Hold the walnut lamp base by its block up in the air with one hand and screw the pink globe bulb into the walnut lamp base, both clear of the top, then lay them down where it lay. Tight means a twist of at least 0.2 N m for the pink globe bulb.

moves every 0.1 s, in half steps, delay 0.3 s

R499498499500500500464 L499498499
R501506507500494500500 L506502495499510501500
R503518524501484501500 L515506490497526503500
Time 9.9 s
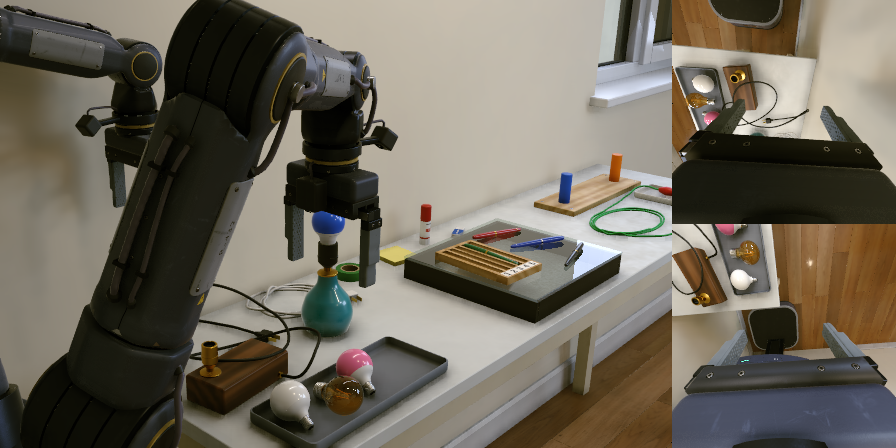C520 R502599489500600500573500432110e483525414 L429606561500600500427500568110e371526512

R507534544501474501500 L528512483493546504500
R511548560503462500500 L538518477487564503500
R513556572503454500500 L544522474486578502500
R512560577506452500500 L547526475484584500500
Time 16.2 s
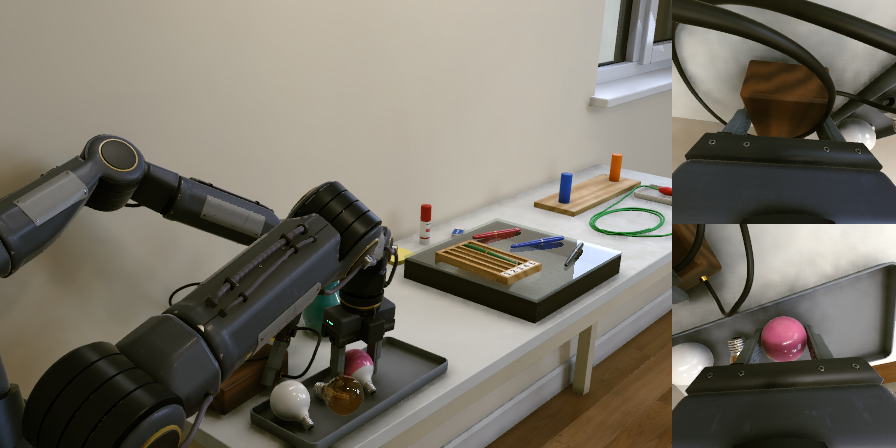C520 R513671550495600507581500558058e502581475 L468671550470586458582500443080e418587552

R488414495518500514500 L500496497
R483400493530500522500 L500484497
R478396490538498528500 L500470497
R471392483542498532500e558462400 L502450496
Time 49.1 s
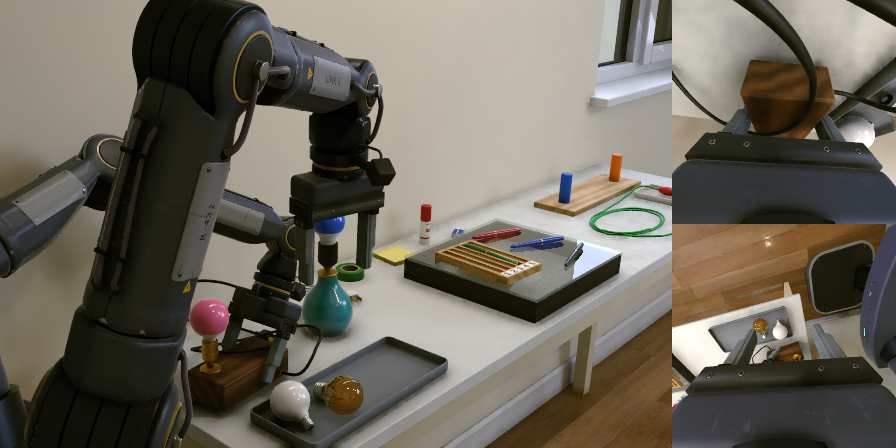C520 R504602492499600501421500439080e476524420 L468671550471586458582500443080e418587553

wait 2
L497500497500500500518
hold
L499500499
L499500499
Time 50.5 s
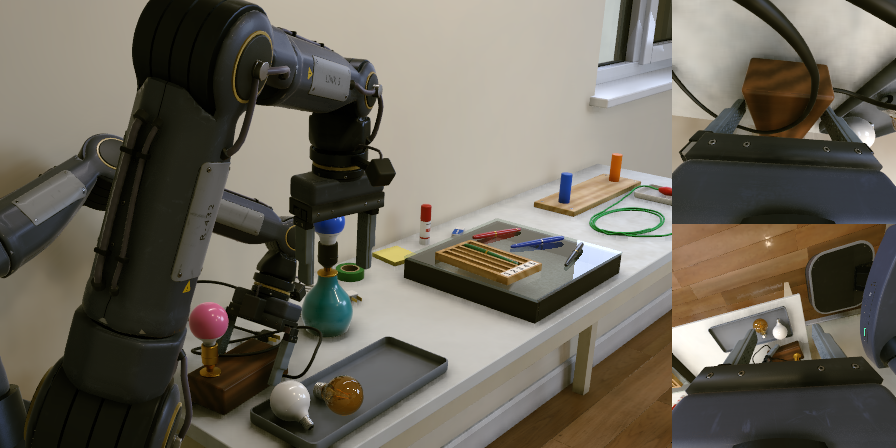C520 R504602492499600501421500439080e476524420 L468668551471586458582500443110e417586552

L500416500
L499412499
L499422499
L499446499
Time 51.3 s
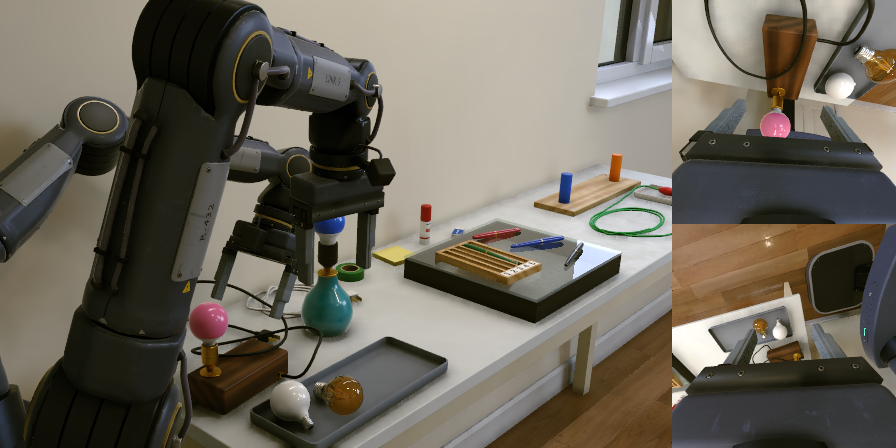C520 R504602492499600501421500439080e476524420 L469640551471586458582500443110e415572549

hold
hold
hold
hold
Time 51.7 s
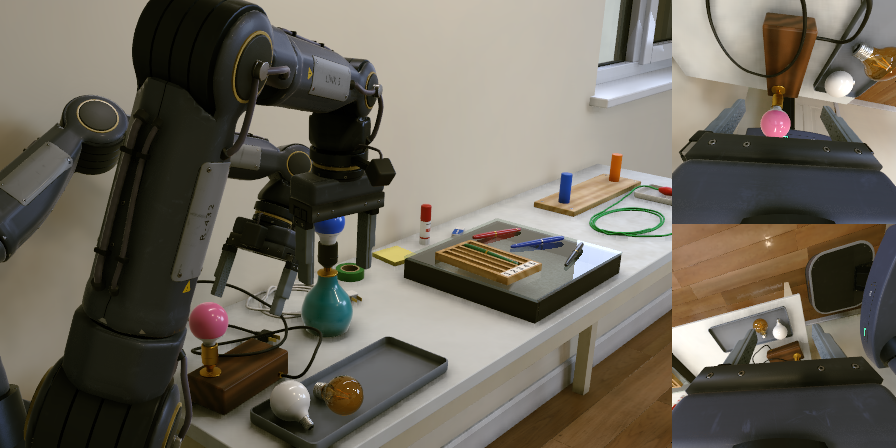C520 R504602492499600501421500439080e476524420 L469640551471586458582500443110e415572549

hold
hold
hold
hold
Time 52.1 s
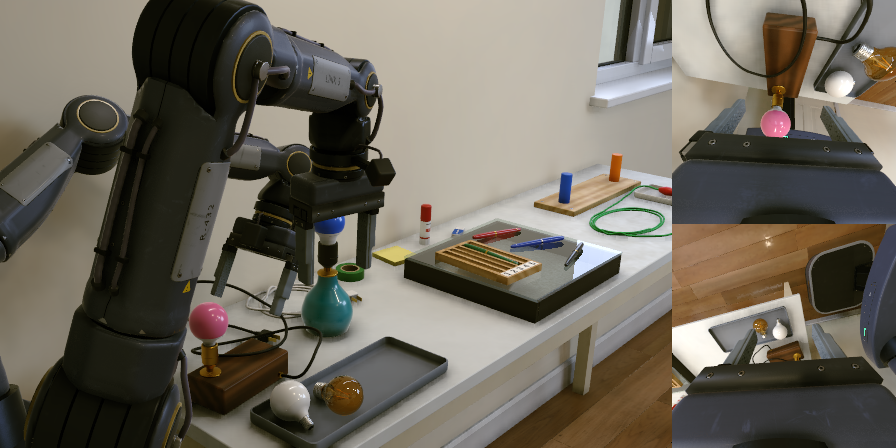C520 R504602492499600501421500439080e476524420 L469640551471586458582500443110e415572549

done
